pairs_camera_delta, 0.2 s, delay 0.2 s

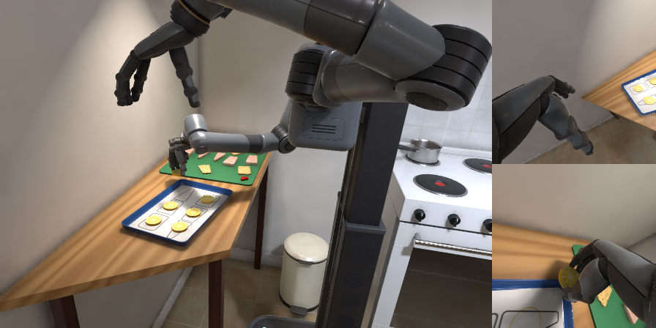R -255 21 1267, -4 92 40, -61 -34 72, 42, tips 16 15 124, 26 75 125, 6 73 125, -13 41 59. L -152 -119 606, -4 92 39, 99 9 -12, 96, tips 17 13 122, 29 -106 123, 6 -107 125, -18 -107 121. Base. Camera 603, 5 -92 -40

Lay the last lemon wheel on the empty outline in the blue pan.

R: position x=+31 y=+58 z=-61 rotation rx=-0.6 ry=+0.1 rz=-0.3 grip=-15 thumb thumb_x=+1 thumb_y=+6 thumb_z=-1 index index_x=+0 index_y=-3 index_z=-1 middle middle_x=+0 middle_y=-3 middle_z=-1 ring ring_x=+0 ring_y=+0 ring_z=+0 | L: position x=+0 y=+0 z=+1 rotation rx=-0.1 ry=-0.1 rz=+0.0 | base forward=+0 left=+0 turn_left=+0.0
